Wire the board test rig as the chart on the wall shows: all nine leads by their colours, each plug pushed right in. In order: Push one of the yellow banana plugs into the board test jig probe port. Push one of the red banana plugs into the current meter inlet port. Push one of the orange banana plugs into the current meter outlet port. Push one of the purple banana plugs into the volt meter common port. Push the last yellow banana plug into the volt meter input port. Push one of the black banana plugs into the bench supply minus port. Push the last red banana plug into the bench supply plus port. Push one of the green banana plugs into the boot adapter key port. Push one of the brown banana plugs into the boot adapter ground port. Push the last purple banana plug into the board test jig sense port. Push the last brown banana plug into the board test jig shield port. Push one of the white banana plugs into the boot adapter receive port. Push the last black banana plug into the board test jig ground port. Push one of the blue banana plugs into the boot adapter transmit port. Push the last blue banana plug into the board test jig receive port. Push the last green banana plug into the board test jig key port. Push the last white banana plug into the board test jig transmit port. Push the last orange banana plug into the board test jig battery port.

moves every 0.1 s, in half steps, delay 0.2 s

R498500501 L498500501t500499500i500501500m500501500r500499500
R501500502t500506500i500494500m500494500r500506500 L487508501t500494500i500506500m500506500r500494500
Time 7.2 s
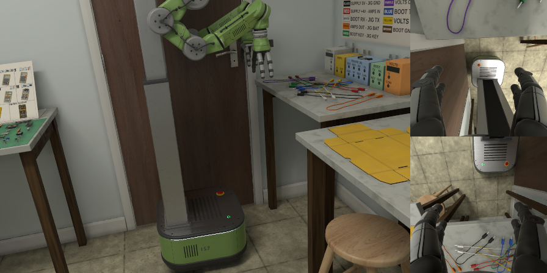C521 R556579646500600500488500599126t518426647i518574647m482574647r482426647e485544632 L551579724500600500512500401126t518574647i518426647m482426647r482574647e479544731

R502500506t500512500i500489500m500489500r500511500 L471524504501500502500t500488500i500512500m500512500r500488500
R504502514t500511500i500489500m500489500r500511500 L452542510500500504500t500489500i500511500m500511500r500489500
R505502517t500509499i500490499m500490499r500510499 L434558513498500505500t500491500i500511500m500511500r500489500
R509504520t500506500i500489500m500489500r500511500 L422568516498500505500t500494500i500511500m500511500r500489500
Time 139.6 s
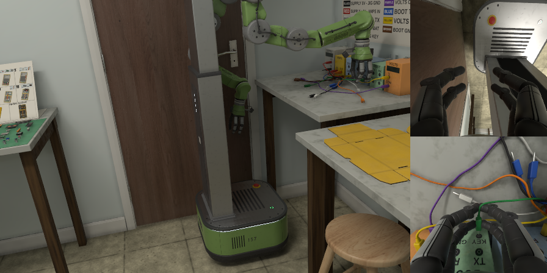C521 R668602657500600500482500598000t519497646i518506646m482510646r482489645e592548649 L526676739476597496518500402050t518533646i518467646m482467646r482533646e485564740

hold
hold
hold
hold
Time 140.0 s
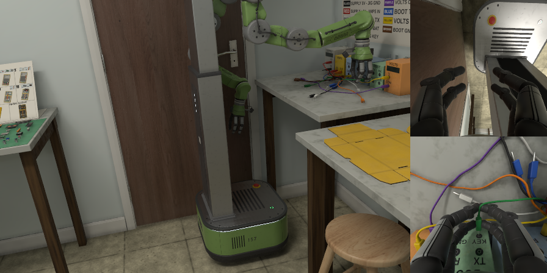C521 R668602657500600500482500598000t519497646i518506646m482510646r482489645e592548649 L526676739476597496518500402050t518533646i518467646m482467646r482533646e485564740

hold
hold
hold
hold
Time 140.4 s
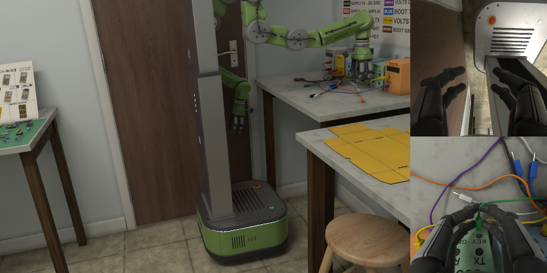C521 R668602657500600500482500598000t519497646i518506646m482510646r482489645e592548649 L526676739476597496518500402050t518533646i518467646m482467646r482533646e485564740

hold
hold
hold
hold
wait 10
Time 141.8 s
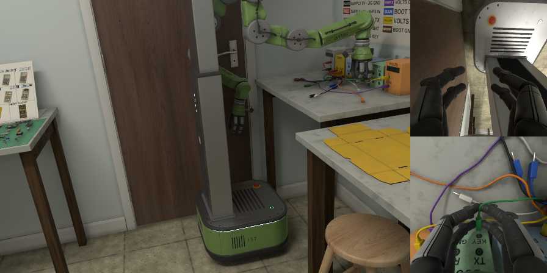C521 R668602657500600500482500598000t519497646i518506646m482510646r482489645e592548649 L526676739476597496518500402050t518533646i518467646m482467646r482533646e485564740

hold
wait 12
R499500498501498497500
R499504498502496490500
R497510497503494481500
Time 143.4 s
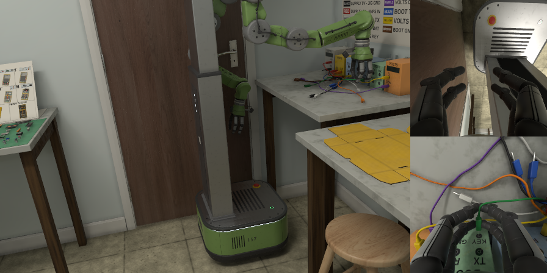C521 R668602657500600500482500598000t519497646i518506646m482510646r482489645e592548649 L526676739476597496518500402050t518533646i518467646m482467646r482533646e485564740

R501508497503496486500
R506504499501498493500
R512502502
R512506502
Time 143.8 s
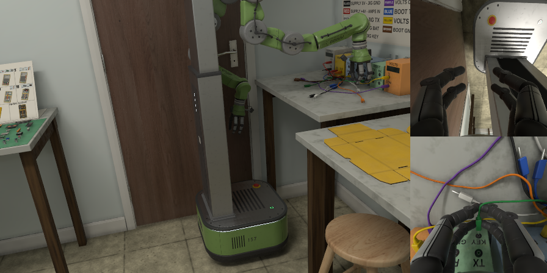C521 R668604657508600502479500598000t519497646i518506646m482510646r482489645e587552648 L526676739476597496518500402050t518533646i518467646m482467646r482533646e485564740

R513502501
R512498502
R504500500
hold
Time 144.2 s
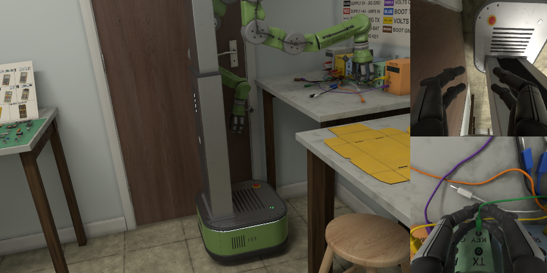C521 R671604658509600502479500598000t519497646i518506646m482510646r482489645e590552648 L526676739476597496518500402050t518533646i518467646m482467646r482533646e485564740

hold
R506498499
R516498502
R523498503
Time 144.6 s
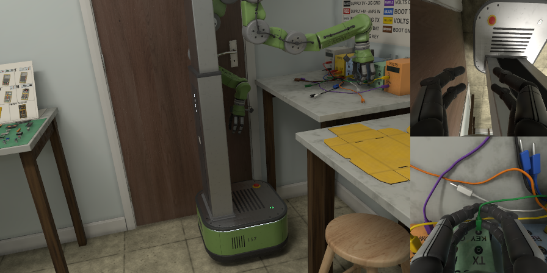C521 R672605658509600502479500598000t519497646i518506646m482510646r482489645e590551649 L526676739476597496518500402050t518533646i518467646m482467646r482533646e485564740

R526498504
R528496503
R528496503
hold
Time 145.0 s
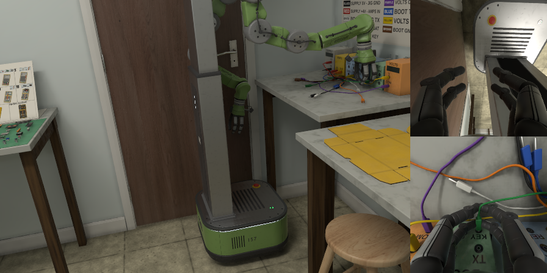C521 R674605658508600502479500598000t519497646i518506646m482510646r482489645e593550649 L526676739476597496518500402050t518533646i518467646m482467646r482533646e484564740

hold
R508494499
R499494498
R499494498
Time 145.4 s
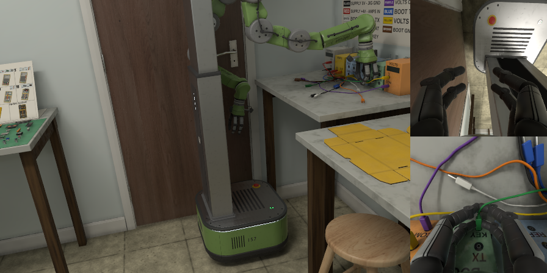C521 R676605659508600502479500598000t519497646i518506646m482510646r482489645e595550649 L526676739476597496518500402050t518533646i518467646m482467646r482533646e484564740

hold
hold
hold
R497498499
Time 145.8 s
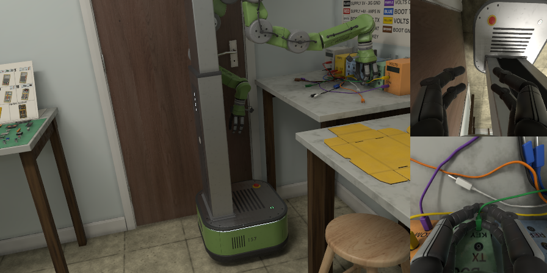C521 R675605659509600502479500598000t519497646i518506646m482510646r482489645e593550649 L526676739476597496518500402050t518533646i518467646m482467646r482533646e485564740

hold
hold
hold
Rt500526483i500462473m500463476r500536477
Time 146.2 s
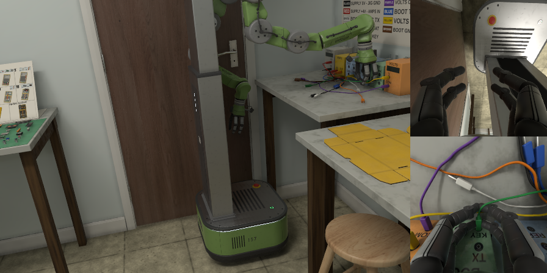C521 R675605659510600502479500598000t519497646i518506646m482510646r482489645e593551649 L526676739476597496518500402050t518533646i518467646m482467646r482533646e485564740

R500496500t500512491i500478486m500477487r500522488
R502496499t500491499i500503497m500500498r500500498
Rt500481501i500516500m500512501r500489501
Ri500519501m500513501r500487502
Ri500518501m500513501r500488502
Ri500509500m500505500r500495500
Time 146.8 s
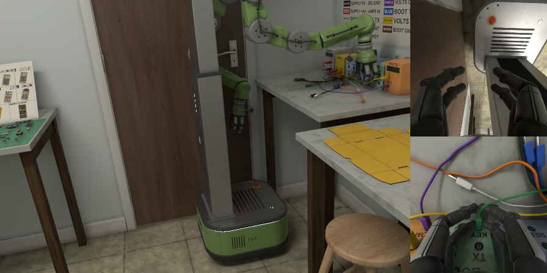C521 R675605658509600502479500598000t519492645i518507645m482513645r482488645e593550649 L526676739476597496518500402050t518533646i518467646m482467646r482533646e485564740

Ri500501500m500501500r500499500
R497490499m500498500r500501500
R496470500501500502500i500497500
R491446504501494502500
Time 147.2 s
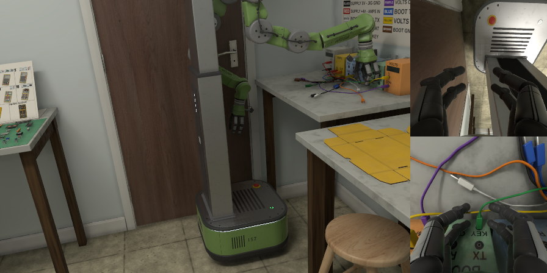C521 R676605658510600502479500598032t519478647i518526646m482525646r482476646e594550649 L526676739476597496518500402050t518533646i518467646m482467646r482533646e485564740

R482428514499476503500
R469430533499462503500
R454454559499456503500
R443484579498456505500
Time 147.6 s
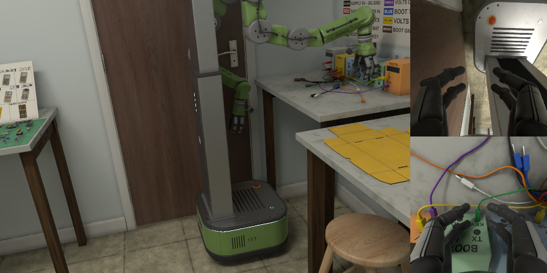C521 R675597659509600502475500597030t519478647i518523646m482523646r482477647e593547649 L526676739476597496518500402050t518533646i518467646m482467646r482533646e485564740

R438500588498456505500
R438504588499456503500
R438506588499456503500
R438508588499456503500
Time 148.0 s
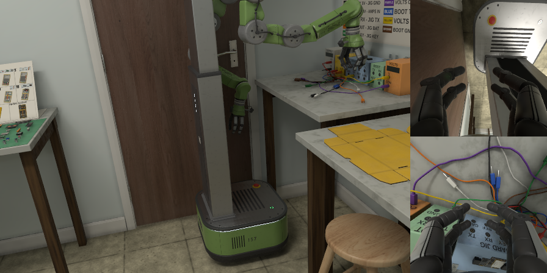C521 R663589675505600503443500582030t519478647i518523646m482523646r482477647e587545654 L526676739476597496518500402050t518533646i518467646m482467646r482533646e485564740

R438508588499456503500
R439506585499456503500
R439506585499456503500e480494524
R440506587499456503500e483490527 Le503498501
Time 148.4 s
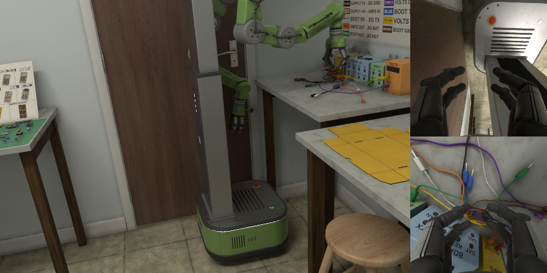C521 R650591693503600503420501560030t519478647i518523646m482523646r482477647e580546659 L526676739476597496518500402050t518533646i518467646m482467646r482533646e485564740

R440506587499456503500
R437506586499456503500
R439506585498456501500
R442512582500456500500
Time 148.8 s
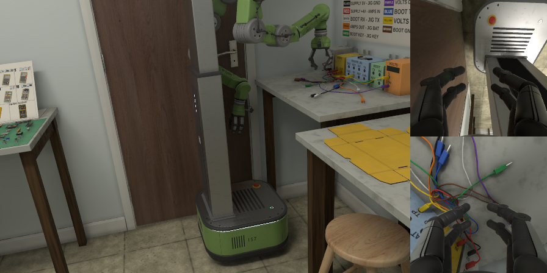C521 R637593712501600502405500531030t519478647i518523646m482523646r482477647e577545665 L526676739476597496518500402050t518533646i518467646m482467646r482533646e485564740

R448528575500456500500
R459540557500460500500
R480544528500470500500
R493538505503480501500
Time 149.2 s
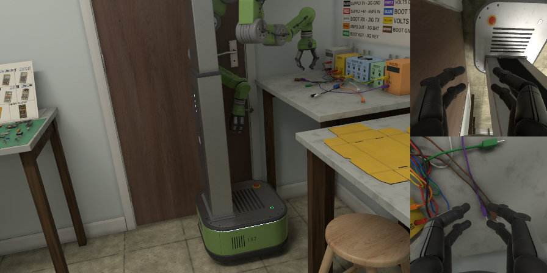C521 R625596729500600500400500499030t519478647i518523646m482523646r482477647e575545672 L526676739476597496518500402050t518533646i518467646m482467646r482533646e485564740

R500520496
R500506496
hold
R499500498500500500500
